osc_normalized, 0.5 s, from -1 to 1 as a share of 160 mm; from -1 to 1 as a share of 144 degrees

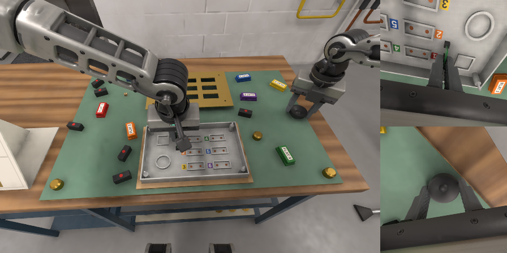R 486 -339 35, 0 1 -100, -47 -88 0, 48. L 381 37 46, 12 0 -99, -5 100 0, 5. Base. Head 0 53. Camera 114 0 451, 60 0 -80, 0 -100 0

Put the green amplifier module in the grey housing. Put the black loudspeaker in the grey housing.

[0.000, 0.000, 0.000, 0.000, 0.000, 0.000, 0.31, 0.016, -0.001, -0.040, 0.000, 0.046, 0.000, 1.00, 0.000, 0.000, 0.000, 0.000, 0.000]
